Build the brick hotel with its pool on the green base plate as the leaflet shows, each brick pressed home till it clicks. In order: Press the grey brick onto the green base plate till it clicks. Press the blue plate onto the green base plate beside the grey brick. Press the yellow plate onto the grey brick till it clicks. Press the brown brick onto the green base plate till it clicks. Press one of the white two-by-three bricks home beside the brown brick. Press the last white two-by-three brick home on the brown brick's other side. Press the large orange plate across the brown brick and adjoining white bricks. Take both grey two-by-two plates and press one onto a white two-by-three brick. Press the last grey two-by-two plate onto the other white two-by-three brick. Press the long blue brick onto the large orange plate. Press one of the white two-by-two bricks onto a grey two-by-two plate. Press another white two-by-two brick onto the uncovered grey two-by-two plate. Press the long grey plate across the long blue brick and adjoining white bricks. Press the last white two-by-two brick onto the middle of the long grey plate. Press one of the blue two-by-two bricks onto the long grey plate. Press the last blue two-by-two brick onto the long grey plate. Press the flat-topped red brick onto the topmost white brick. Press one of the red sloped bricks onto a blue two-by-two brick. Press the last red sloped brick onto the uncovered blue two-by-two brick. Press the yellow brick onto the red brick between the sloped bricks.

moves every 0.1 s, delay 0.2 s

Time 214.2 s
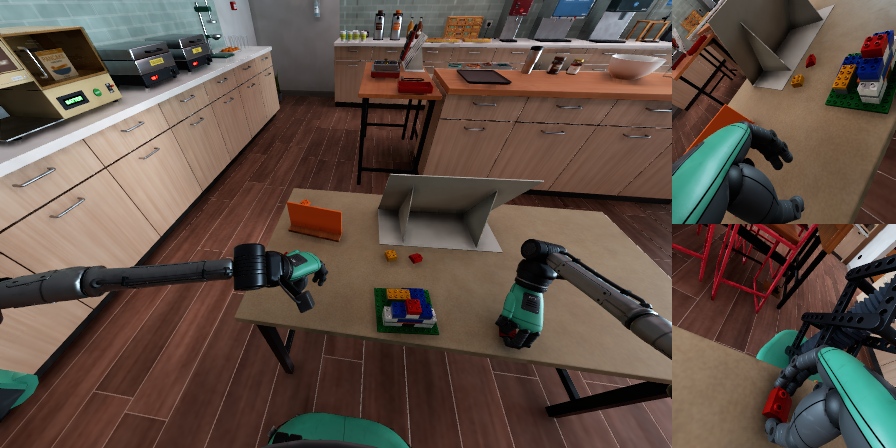C545 R610652307500600500461500408032t515522624i523570625m506570625r490540566l479539560e606573256 L482625324499600502440501420039t515480624i524426625m506426625r490460566l479461560e389556276 E507540

Rt501513497i500494498m500494497r500501499l500500499
Rt503529491i499488496m500489494r500500497l500500497
Rt505540484i498484494m499484492l501500497
Rr500500497
R500498500500501500500i497481493m499482492r500500497l501501497
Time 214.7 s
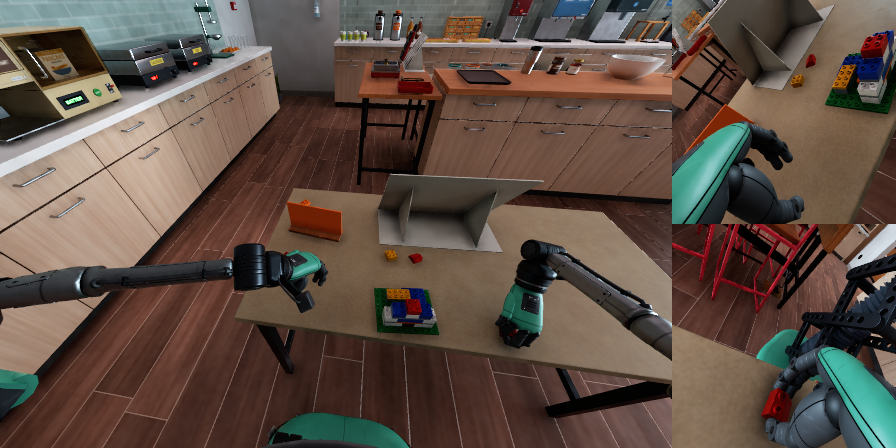C545 R611652307500600500461500408026t515524624i524565625m506565625r490540565l479539559e606573256 L482625324499600502440501420039t515480624i524426625m506426625r490460566l479461560e389556276 E507540

R498491500500504500500t504537485e505494498
R495485501500507500500r500500497
R491486502500513500500r500500497l500500498
R487492501500518501500
R486494502500520501500r500501497l500500498
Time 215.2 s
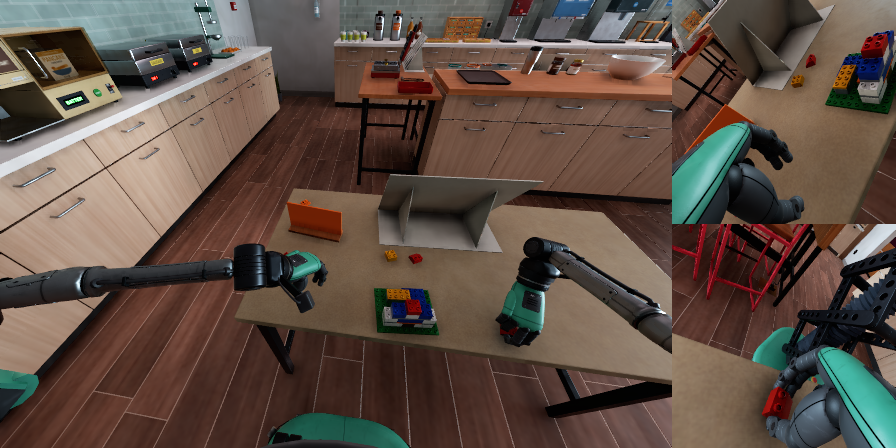C545 R610649307501600500456500410025t515525624i523566625m506566625r490540561l479540555e608572255 L482625324499600502440501420039t515480624i524426625m506426625r490460566l479461560e390556276 E507540

R486494502500520500500
R487493502500520500500
R487494501500520500500r499501499l500501499
R486494502500520501500
R486494502500520501500
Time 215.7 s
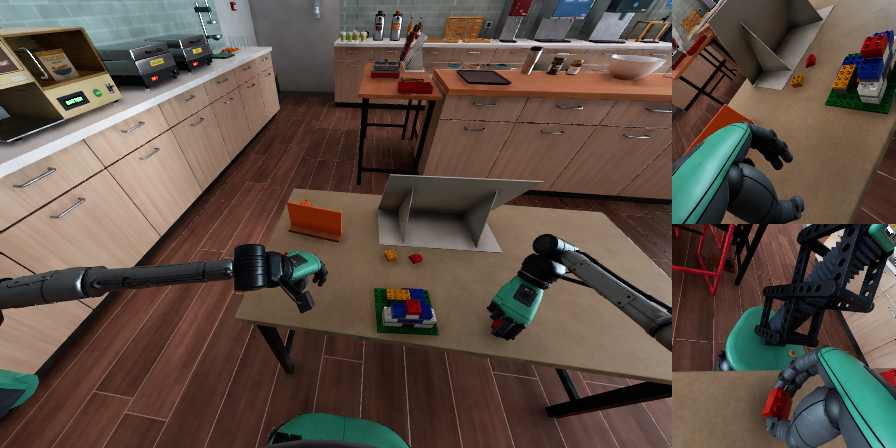C545 R603645308501600500428500430025t515525624i523566625m506566625r490541557l479540552e610572251 L482625324499600502440501420039t515480624i524426625m506426625r490460566l479461560e390556276 E507540

R487494502500520501500r500502499l500501499
R487494502500520500500
R487493502501520500500
R486493502501520501500
R486494501500520501500
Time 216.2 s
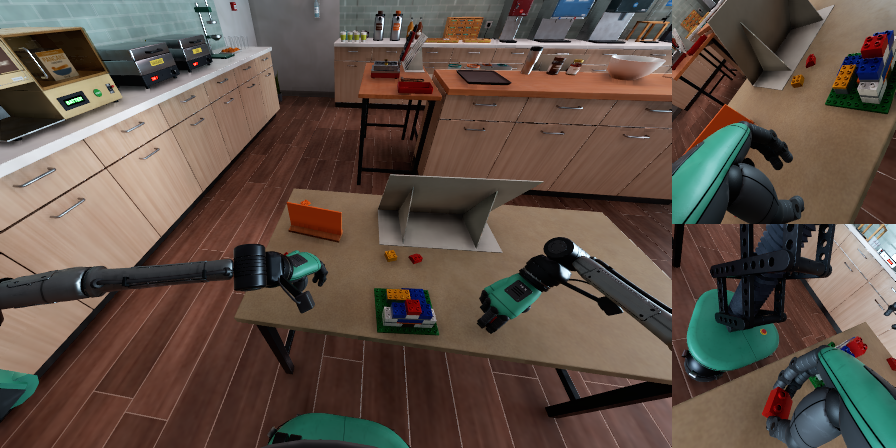C545 R596642309501600500408500460025t515525624i523566625m506566625r490543556l478541551e613573244 L482625324499600502440501420039t515480624i524426625m506426625r490460566l479461560e390556276 E507540

R486494501500519500500
R486493502501519500500e509492485
R487493502501520500500
R487494502500520501500
R486494502500520501500
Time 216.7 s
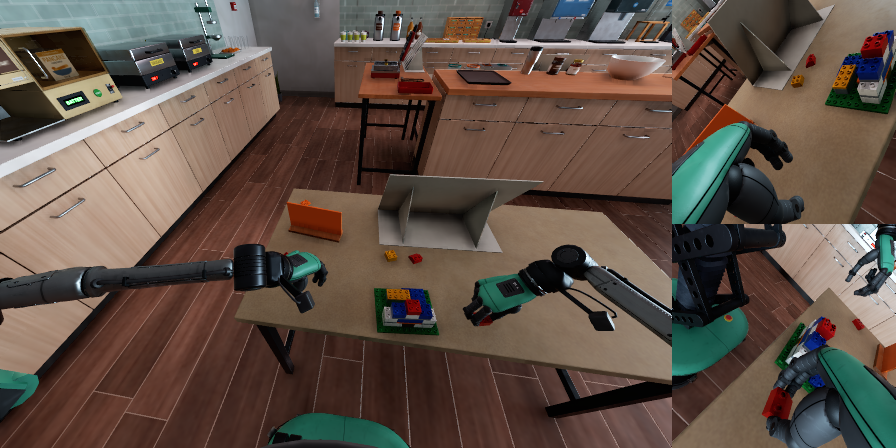C545 R588639310501600500400501499025t515525624i523566625m506566625r490543556l478542551e618569234 L482625324499600502440501420039t515480624i524426625m506426625r490460566l479461560e390556276 E507540

R486494502500520501500
R487494501500520500500
R487493502501520500500
R487493502501520500500
R486494502500519500500
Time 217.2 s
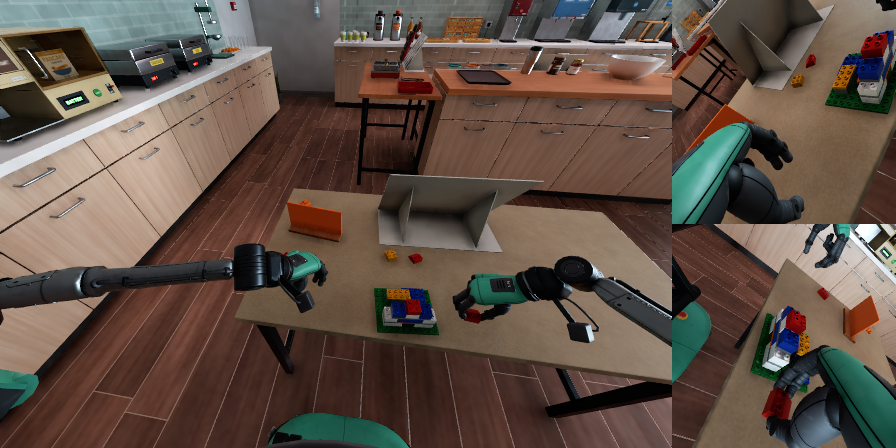C545 R581636311501600500405501531025t515525624i523566625m506566625r490543556l478542551e620566228 L482625324499600502440501420039t515480624i524426625m506426625r490460566l479461560e390556276 E507540

R486494502500519500500
R486494502500520500500
R486494501500520501500
R486493501500520501500
R485493502500520500500
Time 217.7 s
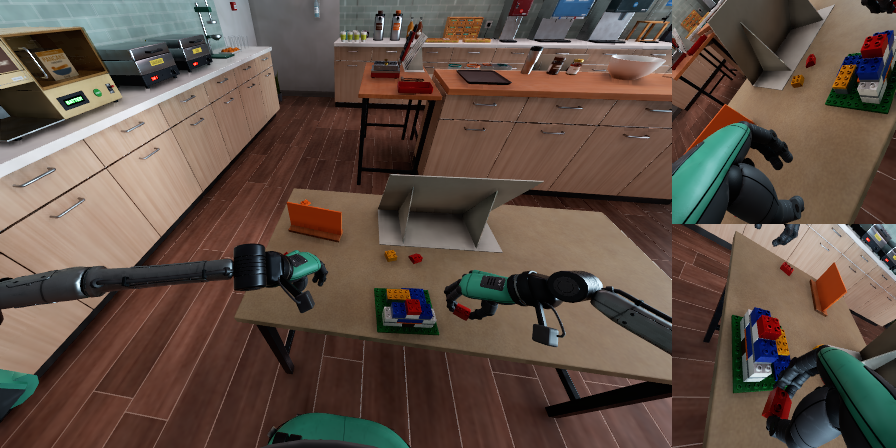C545 R574633313501600500422501563025t515525624i523566625m506566625r490543556l478542551e623562224 L482625324499600502440501420039t515480624i524426625m506426625r490460566l479461560e390556276 E507540

R485494502500520500500
R486494502500520500500
R486494501500519500500
R486494502500519500500
R486494502500520500500
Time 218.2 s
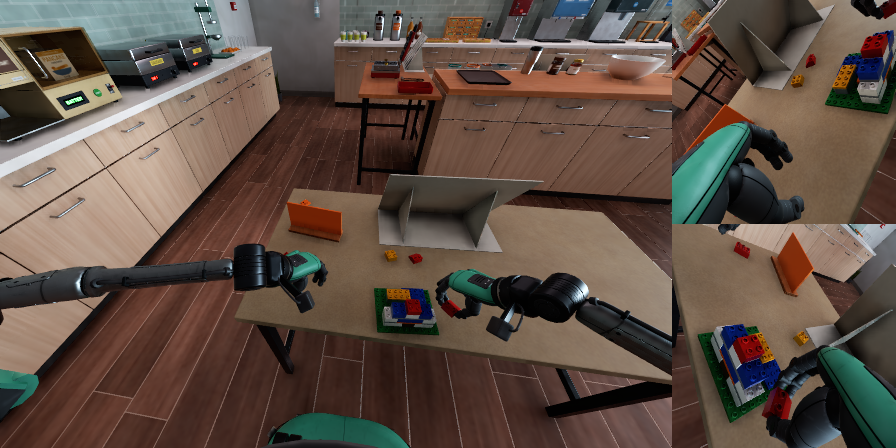C545 R567630314501600500450501586025t515525624i523566625m506566625r490543556l478542551e622563223 L482625324499600502440501420039t515480624i524426625m506426625r490460566l479461560e390556276 E507540

R486494502500520499500
R486493502500520499500
R486494503500520500500
R487498502500518500500
R488502502500515499500
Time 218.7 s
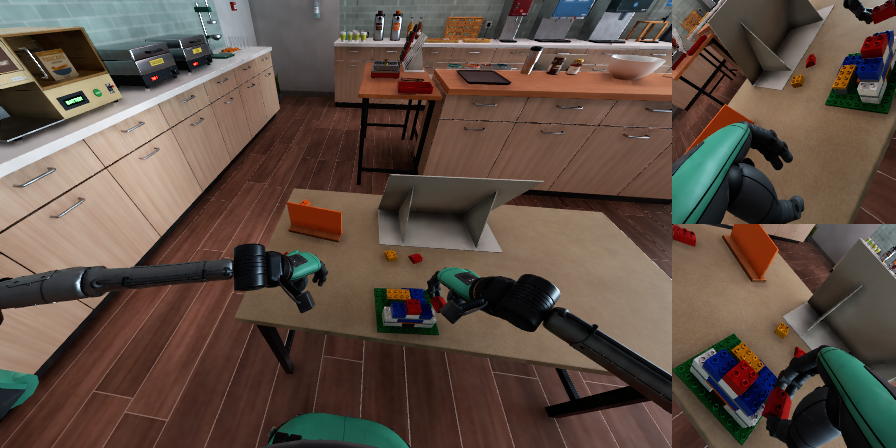C545 R559626315501600500487500599025t515525624i523566625m506566625r490543556l478542551e614578224 L482625324499600502440501420039t515480624i524426625m506426625r490460566l479461560e390556276 E507540

R492509501500510499500
R497514500
R500511499
hold
hold
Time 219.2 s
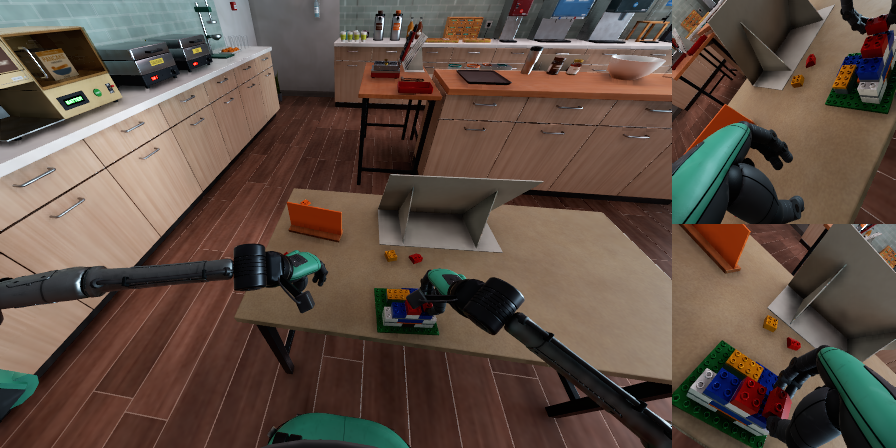C545 R556629315502600500507500600025t515525624i523566625m506566625r490543556l478542551e608585225 L482625324499600502440501420039t515480624i524426625m506426625r490460566l479461560e390556276 E507540

hold
R499502500502500501500
R498503499505500503500
R498504499505500503500t504538484m499483493
R498503499504499502500
R499504499503500501500
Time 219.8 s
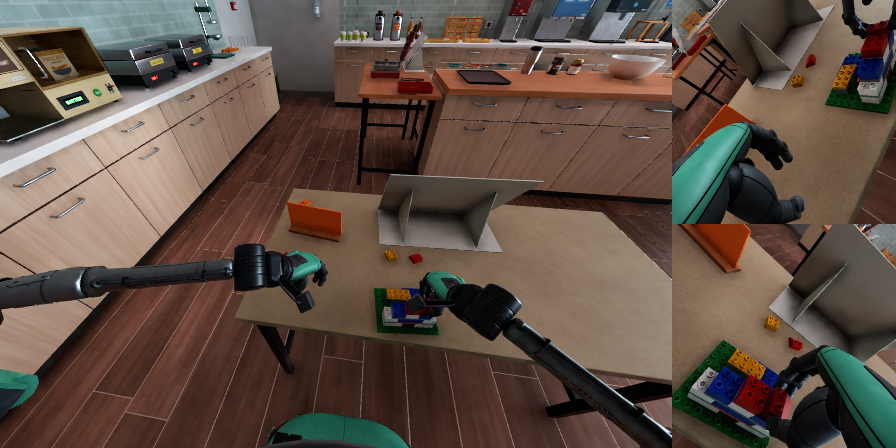C545 R555631315499600504506496600025t515525624i523566625m506566625r490543556l478542551e608585222 L482625324499600502440501420039t515480624i524426625m506426625r490460566l479461560e390556276 E507540

R499503500
R500502500
R500501500
hold
hold
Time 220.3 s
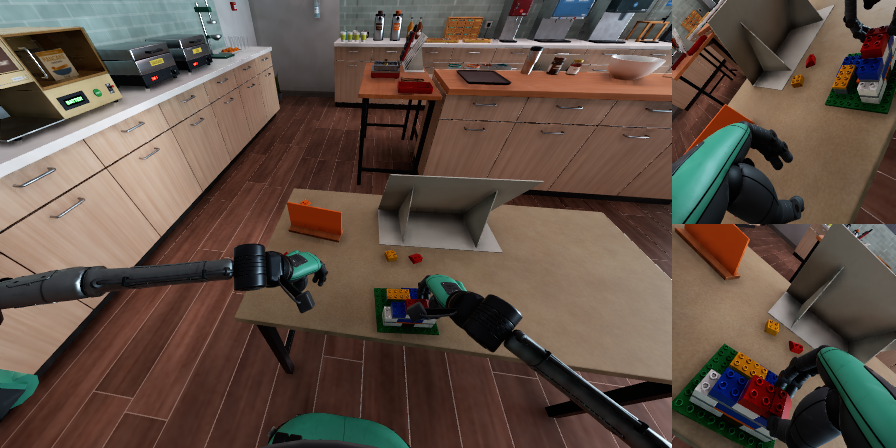C545 R554632316498600508506492600025t515526624i523566625m506566625r490543556l478542551e608585220 L482625324499600502440501420039t515480624i524426625m506426625r490460566l479461560e390556277 E507540

R500504500
R500507500499500500500
R500509499
R500510499498500500500
R500509499
hold
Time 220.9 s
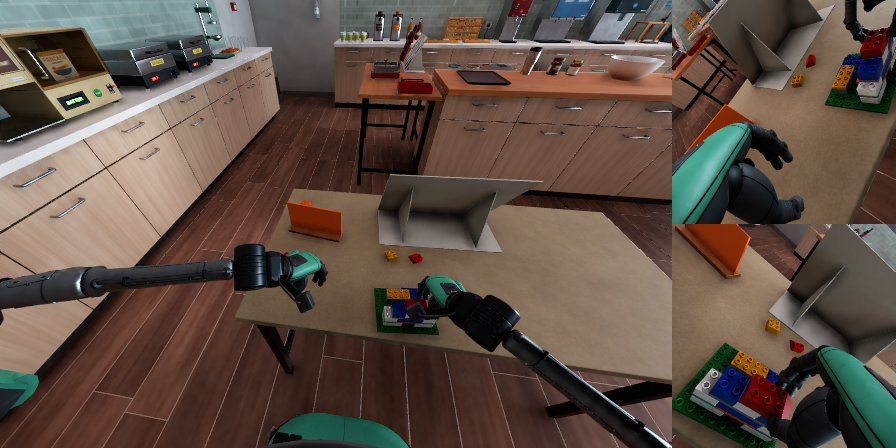C545 R554633316498600507506493600025t515525624i523566625m506566625r490543556l478542551e608585221 L482625324499600502440501420039t515480624i524426625m506426625r490460566l479461560e390556277 E507540

hold
R501504499t502520494i499490497m500491497
R501499499t501500500i500499500m500499500
R500499499t500499500i500501500m500501500
Rt500499500i500501500m500501500
Rt500499500i500502500m500502500
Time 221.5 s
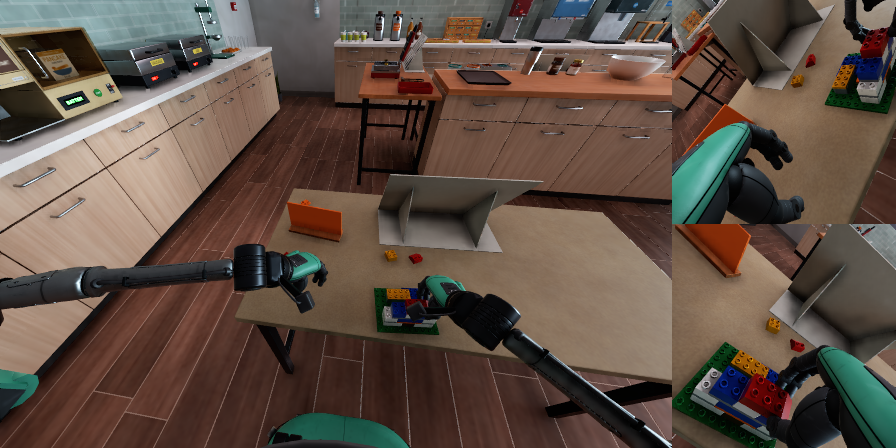C545 R555633316498600506506494600027t515524624i524566625m507566625r490543556l478542551e608585221 L482625324499600502440501420039t515480624i524426625m506426625r490460566l479461560e390556277 E507540

Rt500498500i500503500m500502500
Rt500495500i500507500m500507500r500499504l500499503
Rt500497500
Ri500503500m500503500r500498507l501498506
Rl501499503
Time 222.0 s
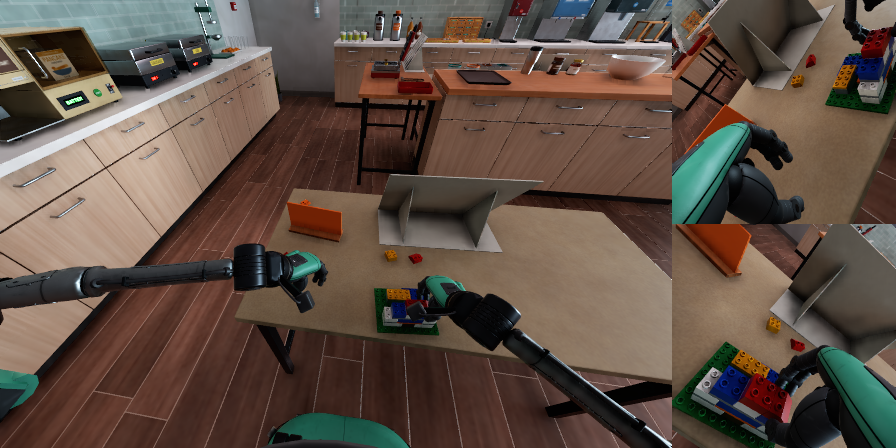C545 R554633315498600506506494600035t515521624i524571625m507570625r490543556l478541551e608585221 L482625324499600502440501420039t515480624i524426625m506426625r490460566l479461560e390556277 E507540

R500497500t500499500i500501500m500501500r500501503l500500502
R501486502r500500502l500500502e504495505
R501475505500503500500r500500502e504496510
R503475515500509500500
R505483525499515500500r500500502l500500502
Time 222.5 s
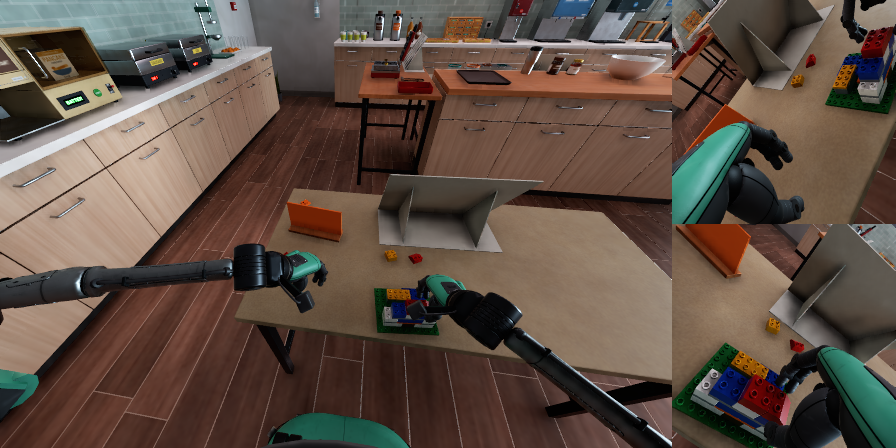C545 R554631316498600506506494600041t515519624i524575625m507575625r490542563l478540557e608584221 L482625324499600502440501420039t515480624i524426625m506426625r490460566l479461560e390556277 E507540

R506490531498519500500r500499501
R506495532499520499500
R506499531499519499500
R506501531499519499500l501500500
R506503531499520500500
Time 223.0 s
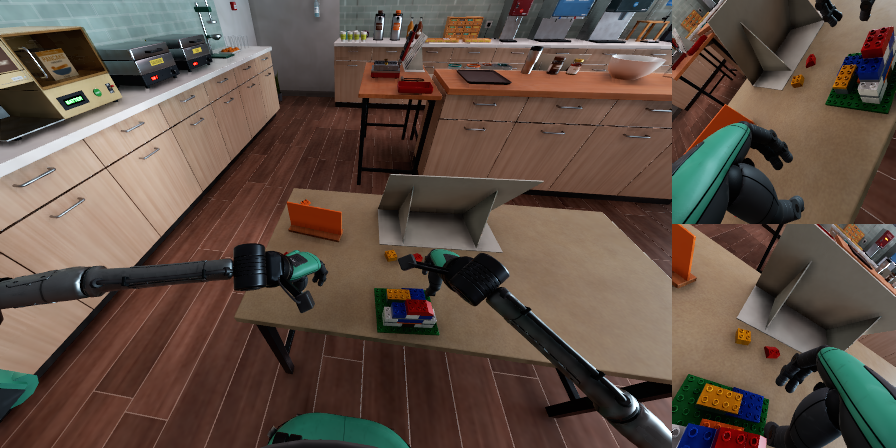C545 R557623327499600505532496595042t515518624i524575625m507575625r490540566l478539559e600591233 L482625324499600502440501420039t515480624i524426625m506426625r490460566l479461560e390556276 E507540

R506506531499520500500
R507510531499519499500
R507513531500519499500
R507517532500520500500e475495530
R507520532500520500500
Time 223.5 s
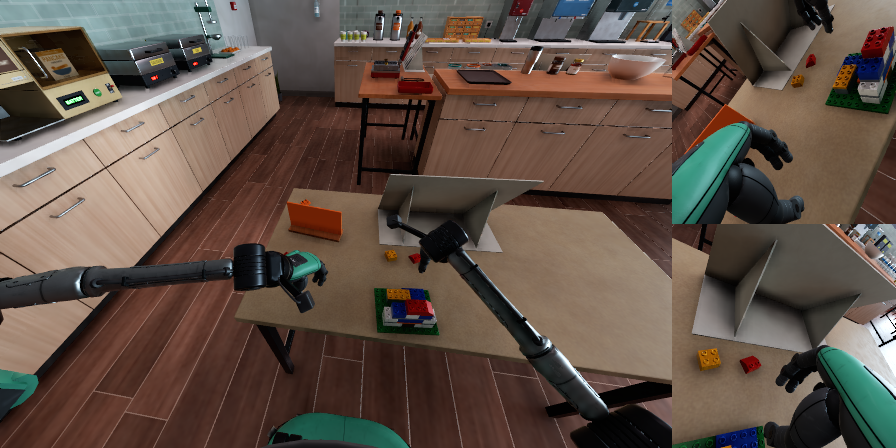C545 R560625344500600502563498577042t515518624i524575625m507575625r490540566l479540559e585595249 L482625324499600502440501420039t515480624i524426625m506426625r490460566l479461560e390556276 E507540

R508521531500520500500
R507522530500519500500
R507521529500518500500
R506519525500516500500
R504516517500511500500
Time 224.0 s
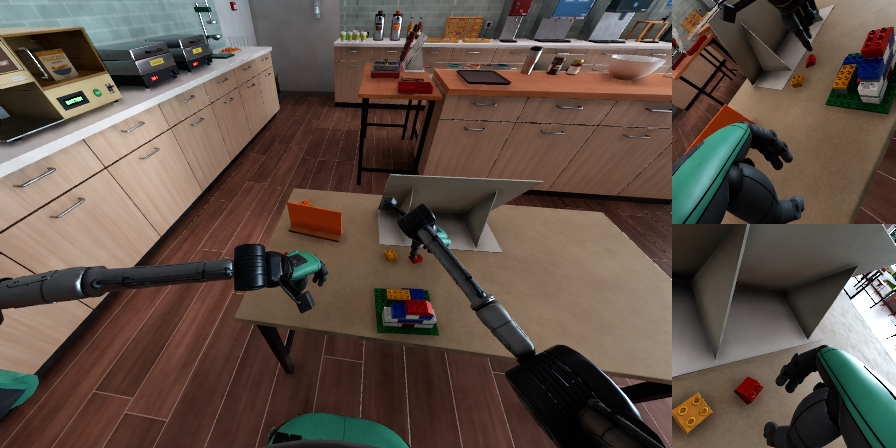C545 R564637361500600500588500548042t515518624i524575625m507575625r490540566l479540559e568588269 L482625324499600502440501420039t515480624i524426625m506426625r490460566l479461560e390556276 E507540

R503514509500506500500
R502508503
R501503501
hold
hold
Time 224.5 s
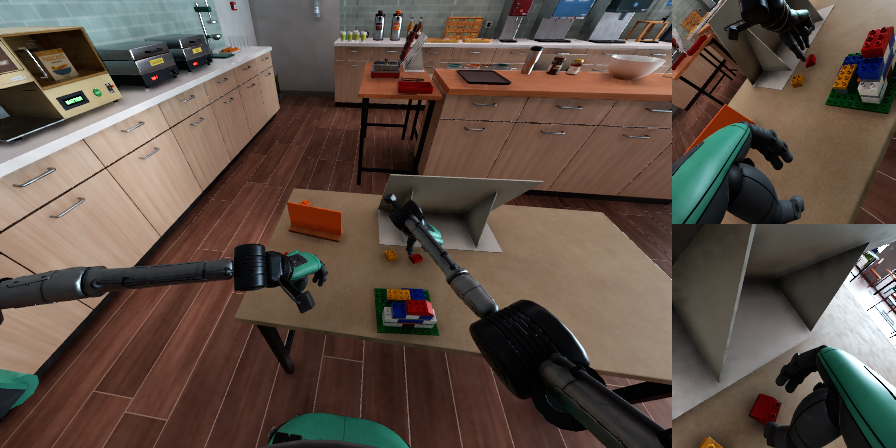C545 R565644367500600499594501535042t515518624i524575625m507575625r490540566l479540559e561583276 L482625324499600502440501420039t515480624i524426625m506426625r490460566l479461560e390556276 E507540

R501509499501501500500
R501519498t500502500i500497500m500497500
R500521498500501500500t500505500i500495500m500495500
R500516499
R500508500t500504500i500495500m500495500
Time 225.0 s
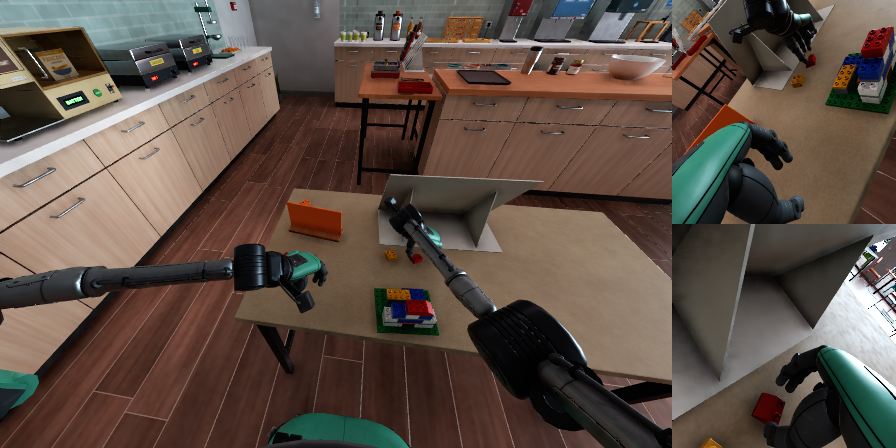C545 R566648367500600500594500534041t515518624i524575625m507575625r490540566l479540559e560583276 L482625324499600502440501420039t515480624i524426625m506426625r490460566l479461560e390556276 E507540

Rt500504500i500495500m500495500
R500500500i500495500m500495500
Rt500499500i500495500m500495500
Rt501513497i499494498m499494498r500500499l500500499
Rt503528491i498488496m499489495r500500497l500500497
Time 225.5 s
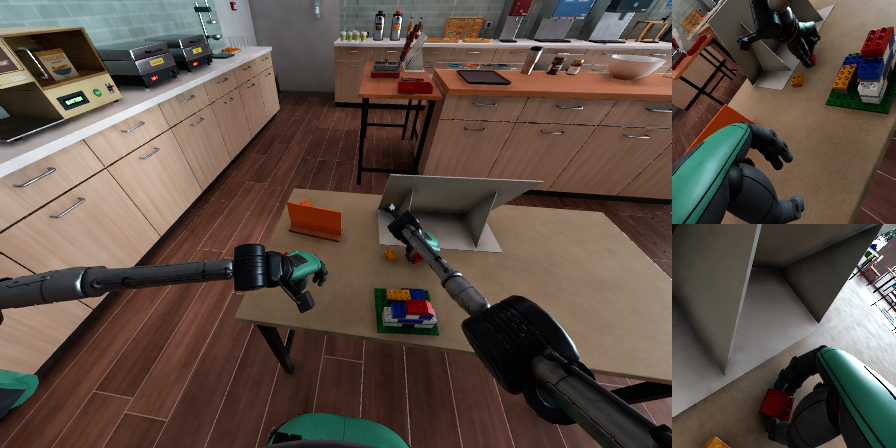C545 R566652367500600500594500534029t515523624i524568626m507568625r490540566l479540559e558582277 L482625324499600502440501420039t515480624i524426625m506426625r490460566l479461560e390556276 E507540

Rt505540484i498484494m499484492
Ri498483494r500500497
R500498499t504538484i498481493m499482492r500500497l501501498
R499488498500499500500l501501498
R497477495500496500500r500500497l501501498
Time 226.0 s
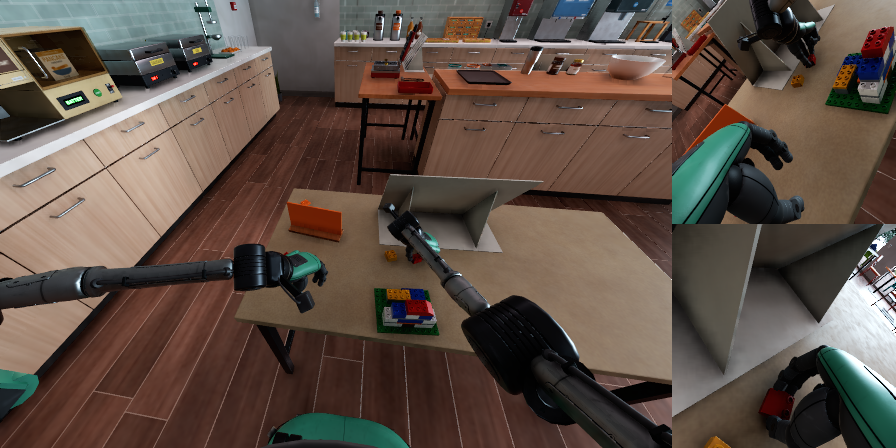C545 R566652367500600500594500534025t515526624i524566625m506566625r490540563l479540557e558582277 L482625324499600502440501420039t515480624i524426625m506426625r490460566l479461560e390556276 E507540

R492471486500490500500r500500497l500500498
R487471477500485500500
R484471472499482500500r500501498l500500498e528519470
R484472471499482500500
R484474471499481500500
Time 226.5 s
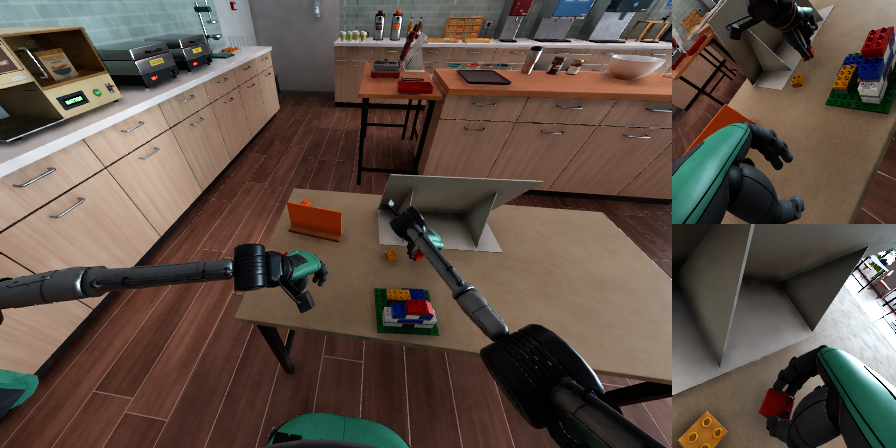C545 R563641362500600501589500545025t515526624i524566625m506566625r490540559l479540553e566589268 L482625324499600502440501420039t515480624i524426625m506426625r490460566l479461560e390556276 E507540

R484476472499481500500r499501499l500501499
R484478472499481500500
R484481472499481500500
R484485472499482500500r500501499
R484488472499482500500
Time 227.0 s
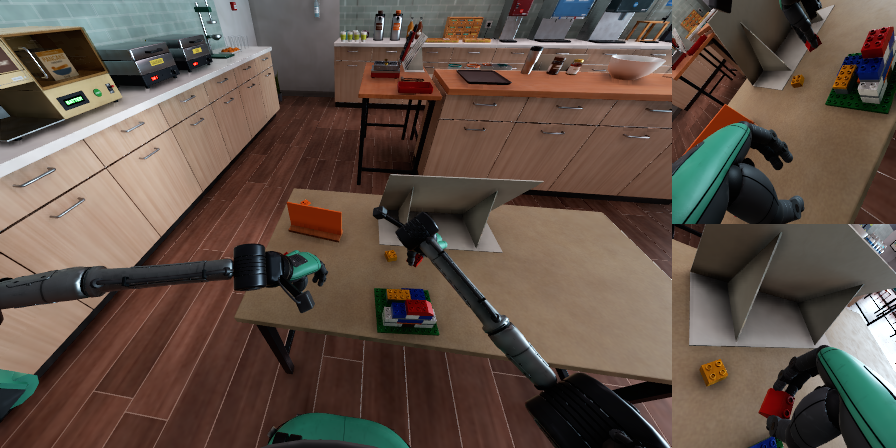C545 R555628347501600500569499572025t515526624i524566625m506566625r490541557l478541552e578595255 L482625324499600502440501420039t515480624i524426625m506426625r490460566l479461560e390556276 E507540

R484492472499481500500
R484495472499481501500e519498482
R485498472499482501500
R485500472499482500500
R485501472500482500500
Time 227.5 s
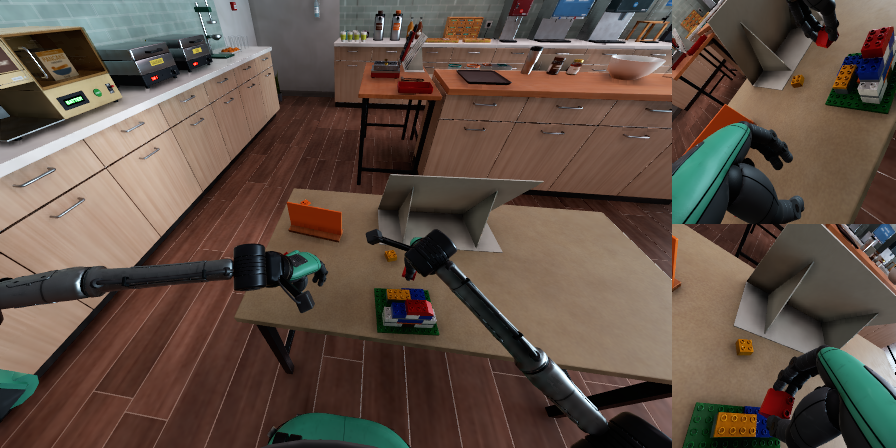C545 R547622333501600500542499591025t515526624i524566625m506566625r490542556l478542551e587596245 L482625324499600502440501420039t515480624i524426625m506426625r490460566l479461560e390556276 E507540

R485503473500482500500
R487509477499485500500
R490516482499488501500
R495519490500493501500
R498516496
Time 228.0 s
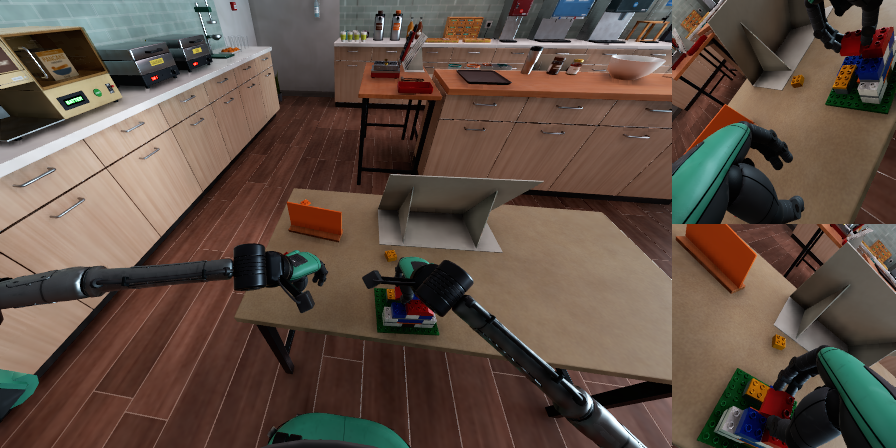C545 R539624319502600500512500599025t515526624i524566625m506566625r490542556l478542551e595594235 L482625324499600502440501420039t515480624i524426625m506426625r490460566l479461560e390556277 E507540

R500509500
R500503500
hold
hold
R504502499
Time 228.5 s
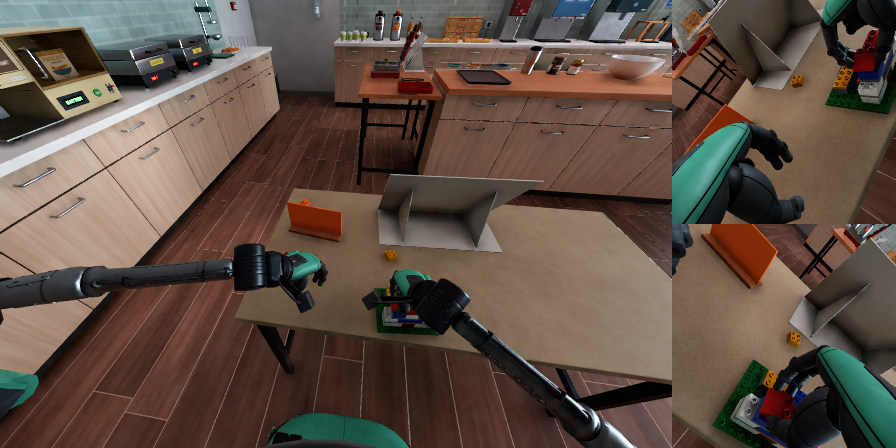C545 R538630316501600500505500600025t515526624i524566625m506566625r490542556l478542551e596594232 L482625324499600502440501420039t515480624i524426625m506426625r490460566l479461560e390556276 E507540

R507504499500500501500
R505504499
R502503499
hold
hold
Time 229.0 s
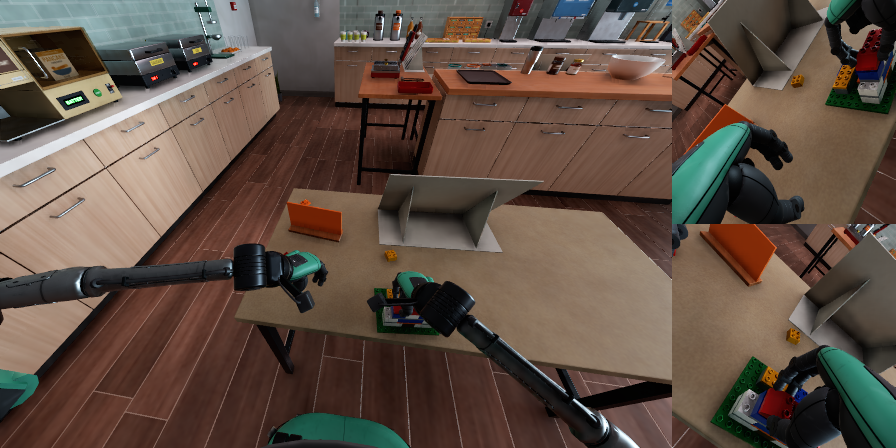C545 R539632316500600500505500600025t515526624i524566625m506566625r490542556l478542551e598593230 L482625324499600502440501420039t515480624i524426625m506426625r490460566l479461560e389556276 E507540

hold
R500504500499500500500
R500507500
R501509499
R501511499498500499500
hold
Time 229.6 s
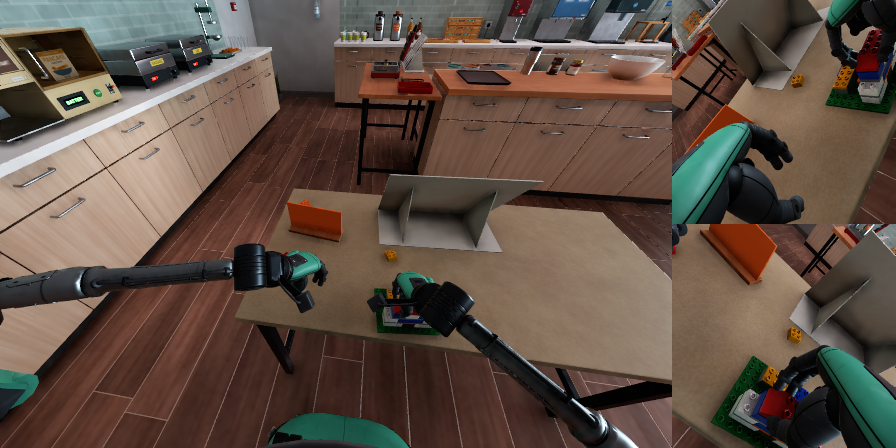C545 R539633316500600500505500600025t515526624i524566625m506566625r490542556l478542551e598593231 L482625324499600502440501420039t515480624i524426625m506426625r490460566l479461560e390556277 E507540

hold
R501508499499500500500
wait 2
R501504499t501520494i498490497m500491497
R501499499t500499500i500499500m500499500
R501499499i500501500m500501500
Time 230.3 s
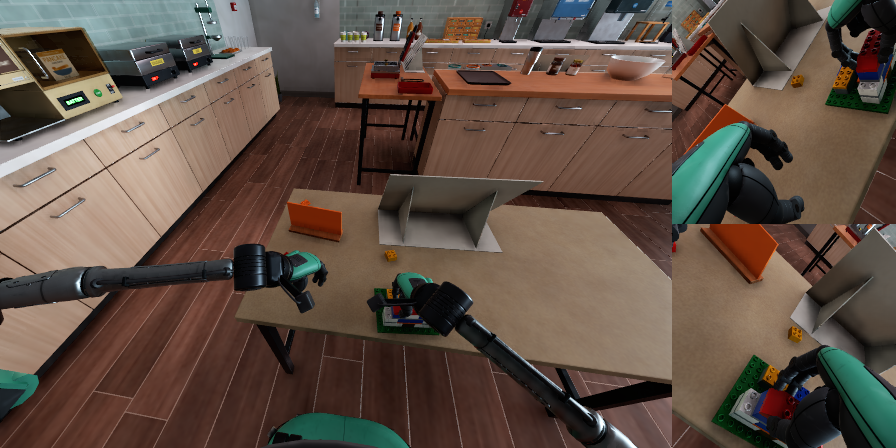C545 R540633316501600499505501600025t515525624i524565625m506566625r490542556l478542551e597593231 L482625324499600502440501420039t515480624i524426625m506426625r490460566l479461560e390556277 E507540

Rt500499500i500501500m500501500
Rt500499500i500502500m500502500
Ri500503500m500503500
Rt500495500i500507500m500507500r500500503l500499501
Rt500497500m500505500r500499504l501497503
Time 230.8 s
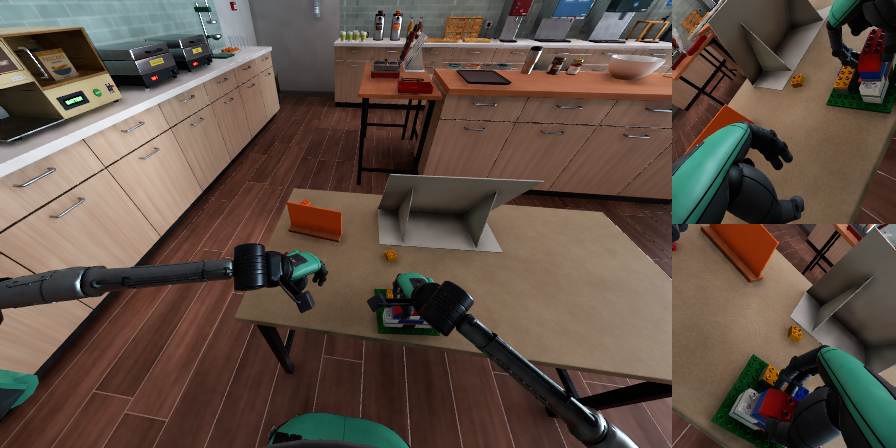C545 R540633316501600498505502600031t515522624i524568625m506568625r490542556l478542551e597593231 L482625324499600502440501420039t515480624i524426625m506426625r490460566l479461560e390556277 E507540

Ri500503500r500497505l501498505
Rr500499505l500499503
R500497500t501499500i500501500m500502500r500500504l500500502
R500486503500499500500r500501503l500499502e503496507
R501475508r500500502l500500502
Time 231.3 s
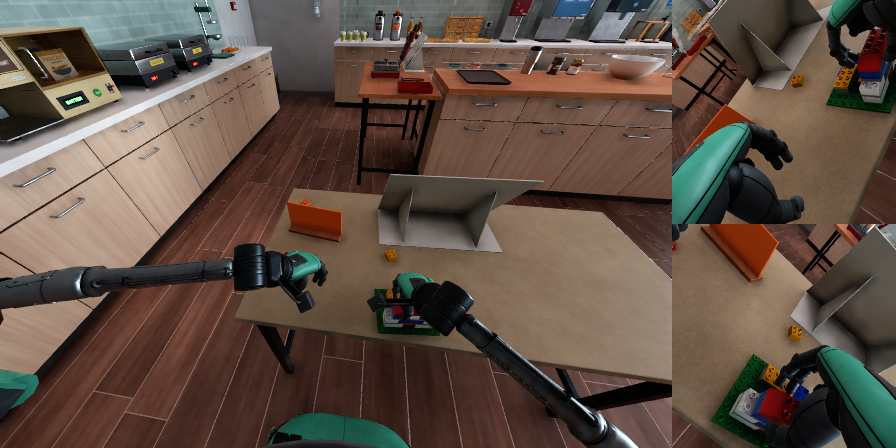C545 R540633316501600498505502600040t514519624i524574625m506574625r490540562l478539556e597593230 L482625324499600502440501420039t515480624i524426625m506426625r490460566l479461560e390556276 E507540

R502475525501496500500r500500502
R504482542501493500500l501500502
R505491553501492500500l501500502
R506500556500492501500
R506510555501492501500
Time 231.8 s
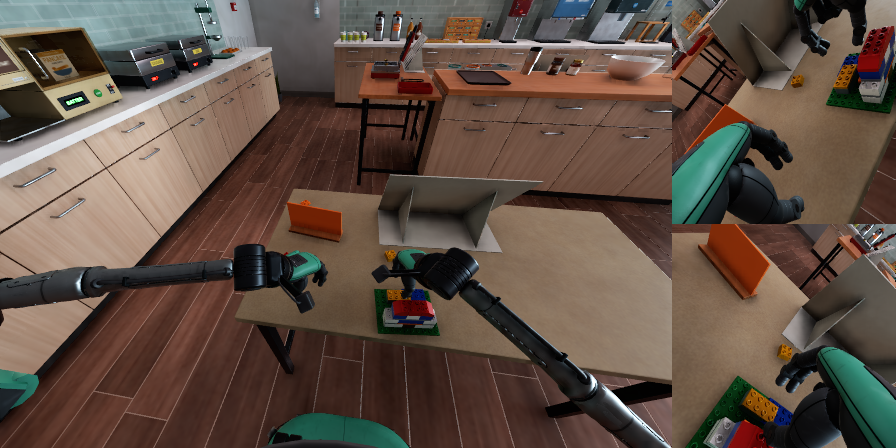C545 R541623328501600499498501600042t515518624i524575625m506575625r490540566l479539559e597592239 L482625324499600502440501420039t515480624i524426625m506426625r490460566l479461560e390556277 E507540

R506517553502492501500
R505524550502493500500
R505529547502493500500
R505530542502494500500
R504527536501495500500
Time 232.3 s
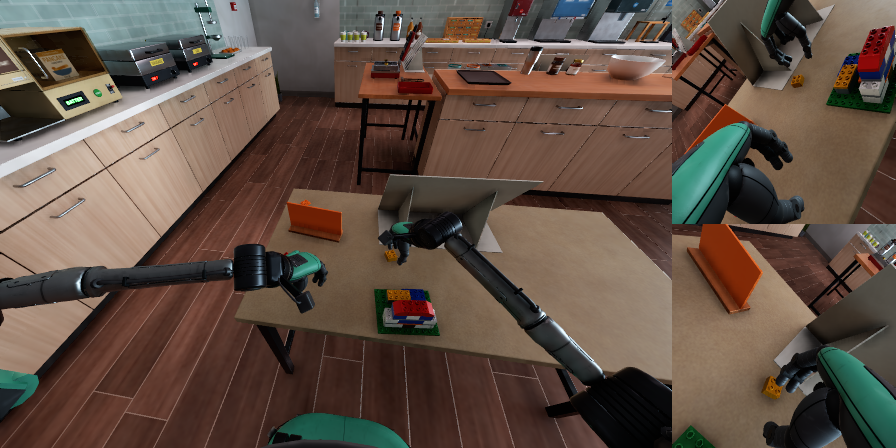C545 R543631356500600499484501599042t515518624i524575625m506575625r490541566l479539560e589589256 L482625324499600502440501420039t515480624i524426625m506426625r490460566l479461560e390556277 E507540

R503521525501497500500
R502516513502498500500
R501510504
hold
hold
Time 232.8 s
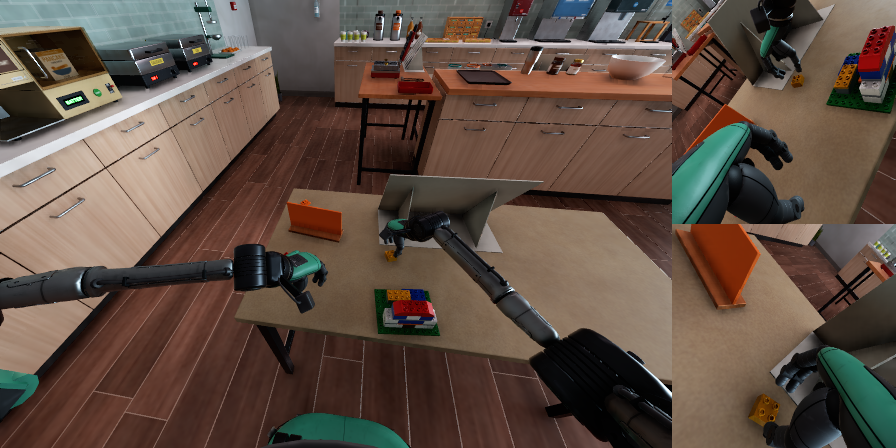C545 R545643369500600500477500597042t515518624i524575625m506575625r490541566l479539560e580586267 L482625324499600502440501420039t515480624i524426625m506426625r490460566l479461560e390556276 E507540

hold
R502510501
R503520501500501500500t500503500i500498500m500498500
R502522500t500505500i500496500m500495500
R500516500
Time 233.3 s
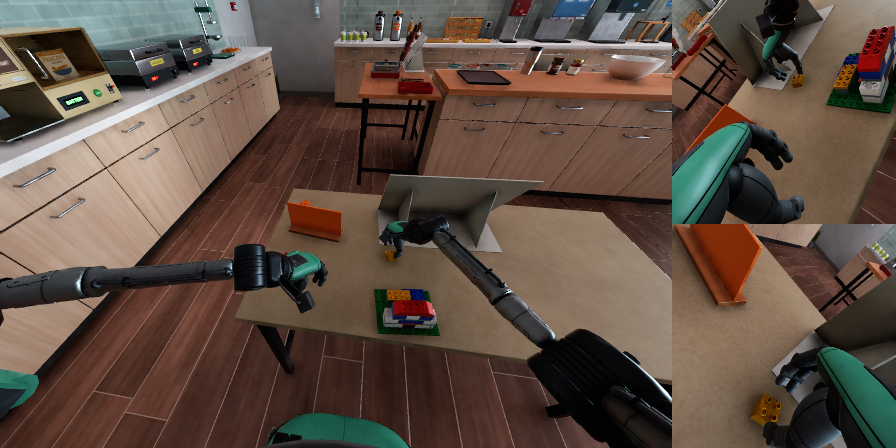C545 R545646370500600500477500597042t515518624i524575625m506575625r490541566l479539560e579586267 L482625324499600502440501420039t515480624i524426625m506426625r490460566l479461560e390556277 E507540

R500509500t500504500i500496500m500495500
Rt500503500i500496500m500495500
Rt500503500i500496500
Rt499504500i500496500m500495500
Rt499499500i500496500m500501500
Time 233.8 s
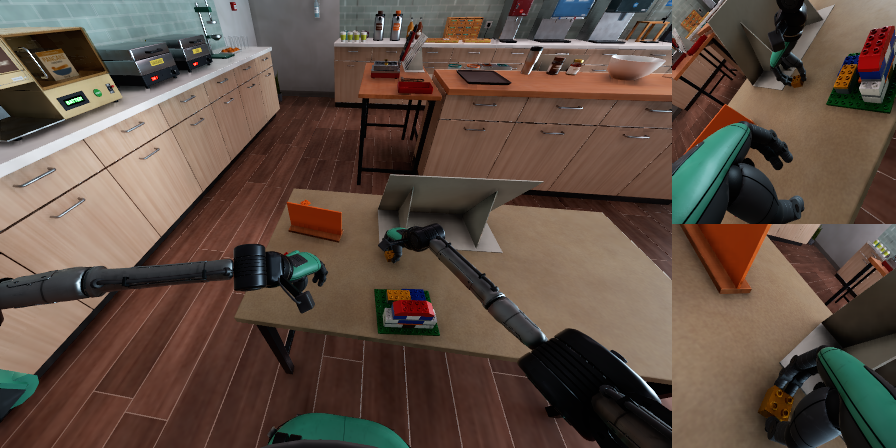C545 R545652370500600500477500597030t516524624i524569625m506568625r490541566l479539560e577587267 L482625324499600502440501420039t515480624i524426625m506426625r490460566l479461560e390556276 E507540

Rt501514497i499495499m500494498r500500499l500500499
Rt503528491i498489497m500487495r500500497l500500497
Rt505539484i497483494m500481492l501500497
R500498500r500500497
R500488498t504537484i498480493m499480491r500500497l501501497
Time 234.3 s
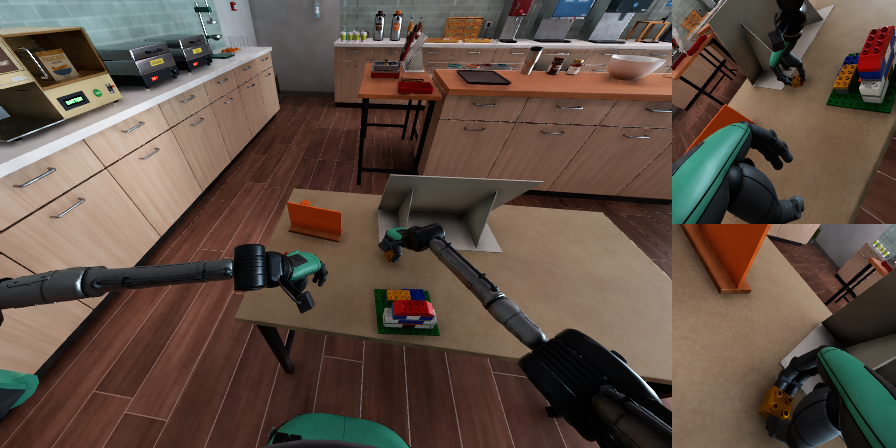C545 R545652370500600500477500597026t515526624i524567625m506567625r490540564l479539558e577587267 L482625324499600502440501420039t515480624i524426625m506426625r490460566l479461560e390556276 E507540

R500477493500501500500
R500469482499502500500r500500497e522501486
R500465471499504500500r500500497l500500498
R501462465499505500500
R501463462499505500500r500501497l500500498
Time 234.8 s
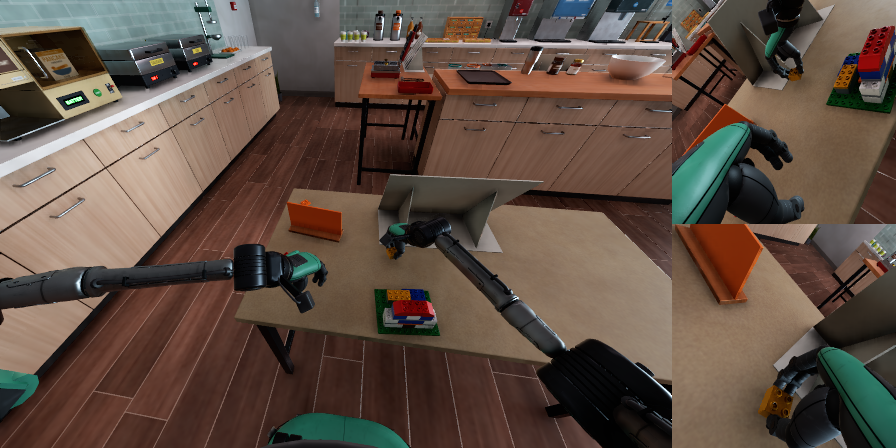C545 R545641365500600500480500598025t515527624i525567625m507567625r490540560l479540554e582587264 L482625324499600502440501420039t515480624i524426625m506426625r490460566l479461560e390556276 E507540

R500466460499506500500
R500470458499506500500
R501475455499506500500t505537484r499501499l500501499
R502481452498507499500
R501489450498508500500
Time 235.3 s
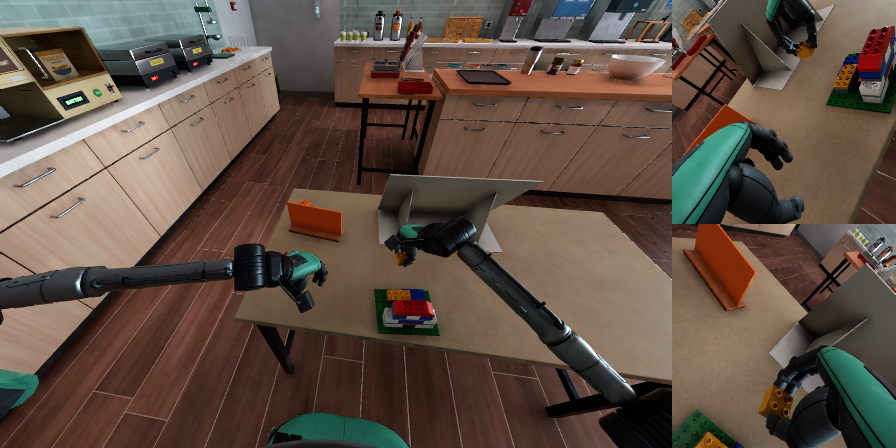C545 R546622342501600501491499600025t516527624i525567625m507567625r490541557l479540552e596589248 L482625324499600502440501420039t515480624i524426625m506426625r490460566l479461560e390556276 E507540

R501497449499508500500r500502499l500501499
R501503453499507500500
R501506461498505499500e511496475
R500510477498503499500e507497485
R500513491
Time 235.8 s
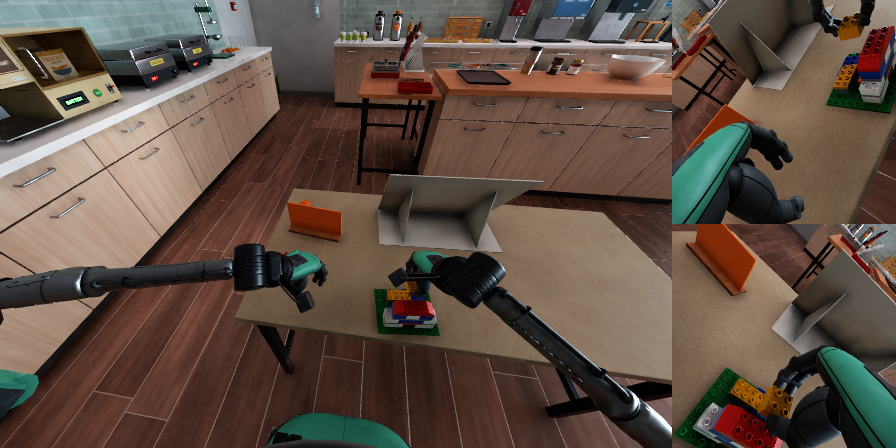C545 R547620320501600501504499600025t516527624i525567625m507567625r490543556l478542550e602589234 L482625324499600502440501420039t515480624i524426625m506426625r490460566l479461560e390556277 E507540

R500510498
hold
hold
hold
R502503498501500501500
R503506498502500502500
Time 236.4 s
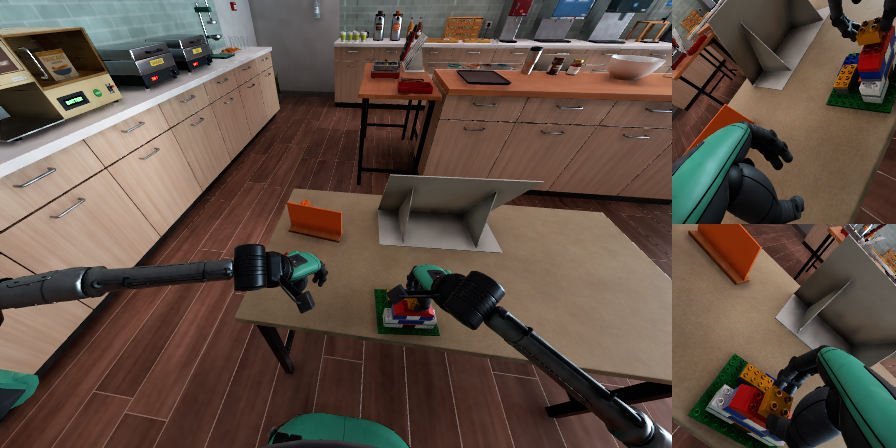C545 R547624316502600499505501600025t516526624i525567625m507567625r490543556l478542550e604588230 L482625324499600502440501420039t515480624i524426625m506426625r490460566l479461560e390556277 E507540

R503506498
R501504499501500501500
hold
R500501500
hold
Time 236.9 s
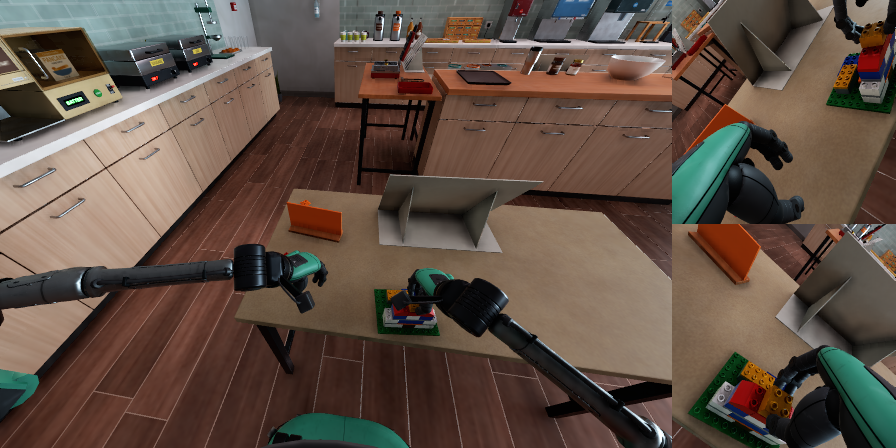C545 R548627315500600501505499600025t516527624i525567625m507567625r490543556l478542550e605587227 L482625324499600502440501420039t515480624i524426625m506426625r490460566l479461560e390556277 E507540

hold
R500504500
R501507500
R501510499
R501511500499500500500
hold
